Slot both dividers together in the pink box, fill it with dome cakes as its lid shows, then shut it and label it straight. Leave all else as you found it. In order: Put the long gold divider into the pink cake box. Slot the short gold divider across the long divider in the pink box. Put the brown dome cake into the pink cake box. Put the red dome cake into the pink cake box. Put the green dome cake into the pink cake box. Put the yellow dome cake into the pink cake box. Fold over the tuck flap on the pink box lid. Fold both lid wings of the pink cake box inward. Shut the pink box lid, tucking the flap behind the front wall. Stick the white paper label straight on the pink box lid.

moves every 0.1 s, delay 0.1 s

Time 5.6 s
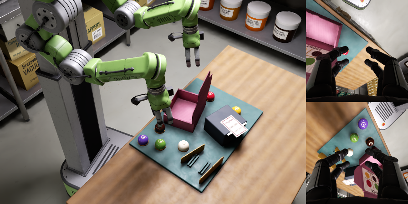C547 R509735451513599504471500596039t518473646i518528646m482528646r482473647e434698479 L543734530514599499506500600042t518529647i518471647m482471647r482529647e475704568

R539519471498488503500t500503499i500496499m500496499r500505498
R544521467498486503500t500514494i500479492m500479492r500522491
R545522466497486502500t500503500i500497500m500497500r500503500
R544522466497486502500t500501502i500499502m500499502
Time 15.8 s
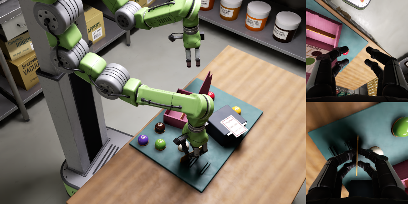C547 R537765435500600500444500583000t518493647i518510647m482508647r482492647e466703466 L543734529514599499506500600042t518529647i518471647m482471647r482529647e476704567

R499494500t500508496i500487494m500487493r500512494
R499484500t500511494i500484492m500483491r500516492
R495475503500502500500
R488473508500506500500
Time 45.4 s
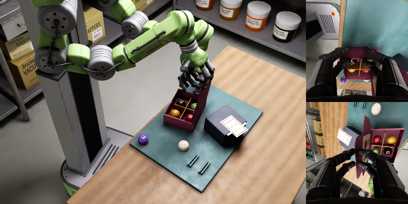C547 R546719479537591483417541538003t519490647i518510647m482509647r482489646e456698484 L541758512490596475591499459030t519523647i518477646m482476646r482522646e482714564

Rt500500499i500498500m500500499r500504500
Rt500504498i500497498m500495498r500502499 Lr500502501
R498501501499500498500t500507496i500491496m500490495r500507496
R489504505494500487500t500508497i500491496m500489496r500507496
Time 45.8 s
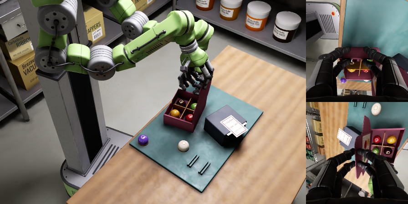C547 R546719479537591483417541538001t519491647i518508647m482508647r482491647e456698484 L541758512489596475591499459030t519523647i518477646m482476646r482522646e483714564

R479507509488500474500 Lm500502502
R474512510485500466500r500507497 Lr500503502
R477517509484501463500i500494498m500492497r500508497
R483522506485501465500
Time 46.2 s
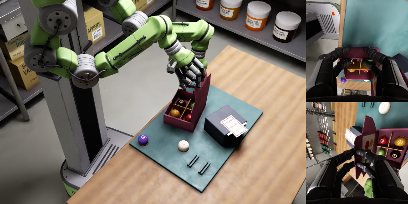C547 R541721482562573471434569530000t519491647i518505646m482505646r482490646e435709483 L541758512489596475591500458030t519523647i518477646m482477646r482523646e483714564

R489525504486500469500
R495525502488499474500
R499522500491499479500 Lm500499501
R501518499493500485500 Lm500499501
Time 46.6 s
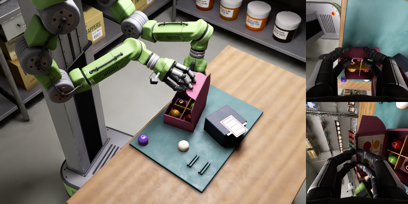C547 R536727484586532460471595514000t519492647i518505646m482505647r482491646e415717474 L541758512489596475591499458030t519523647i518477646m482478647r482524647e483714564

R501513499495500489500t500506497i500495497m500494497r500506497 Lm500499501
R500505500499500497500t500502499i500498499m500498499r500502499
R500496500502500505500t500499500i500500499m500500499r500499500 Lm500499501
R500487499506500513500i500501500m500501500r500498501 Lr500501500
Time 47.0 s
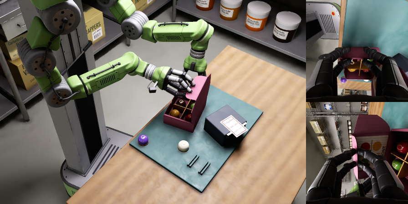C547 R535731484590516459486599507000t519492647i518507647m482506647r482492646e413720472 L541758512489596475591499458030t519523647i518477646m482478647r482523647e483714564

R501480499509500519500t500498500i500501500m500501500r500498500 Lm500499501
R501480500509500520500t500497500i500502500m500502500r500497500
R499482501508500517500t500495500i500506500m500506500r500495500 Lr500501501
R494484503506500514500t500492500i500510500m500510500r500491500
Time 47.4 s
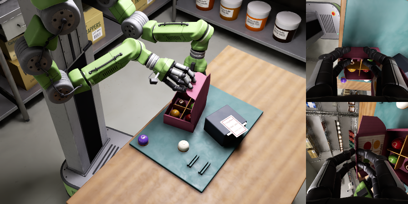C547 R535725484583539461464592517003t519489647i518508647m482508647r482489646e416716475 L541758512489596475591500458030t519523647i518477646m482477646r482523646e483714564

R490484504506499513500t500500499i500503500m500503500r500498500 L499505501
R489484494507499514500t500499499i500504500m500504500r500497500 L498496503
R490485480510499516500r500500501 L497483504t500497500i500501501m500501501r500499501
R491488466515498522500r500500501 L500464508t500494500i500504501m500506500r500494500
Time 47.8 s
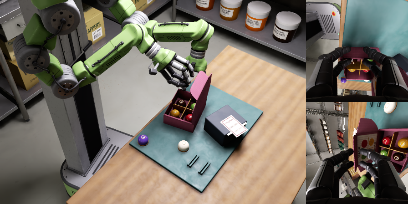C547 R531719484574559467447581525013t519485647i518514647m482514647r482484646e420713477 L541758513489596476591500459030t519523647i518477646m482477647r482524647e482714564

R492493456519497527500r500501500 L504451513500500498500m500507499r500493499
R498501452521496529500 L515447513i500506499r500494499
R505510451521495530500 L528448510501501499500t500496498i500506498m500506498r500495498
R511517454519496528500 L537458504502501500500t500499500i500503500m500501500r500498500
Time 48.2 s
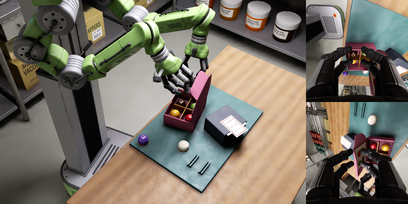C547 R528718469549586488422550539016t519484646i518516647m482516647r482484647e433705481 L544740517491597476591498459020t519517647i518481647m482483647r482518647e485706564

R515522459518497526500 L539471498503500500500
R512522469514498521500 L535487493503500500500
R507518479510498514500 L528498491503500499500
R501511490505499508500 L515502494
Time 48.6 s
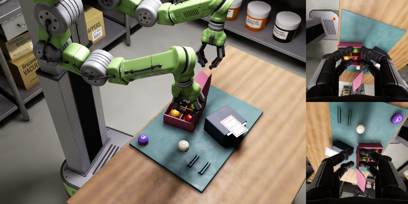C547 R533726452516598515410508542016t519484646i518516647m482516647r482484647e456691470 L559728516490597479591500458016t519516647i518484647m482484647r482516647e499694559

hold
L497499502500500499500
hold
hold
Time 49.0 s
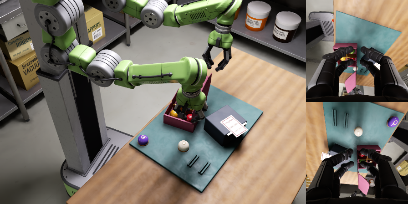C547 R533728450508598519409500542016t519484646i518516647m482516647r482484647e460689468 L563728515491598481591500458016t519516647i518484647m482484647r482516647e502694557

hold
R501501499 L501501499
R500501500
L499500500
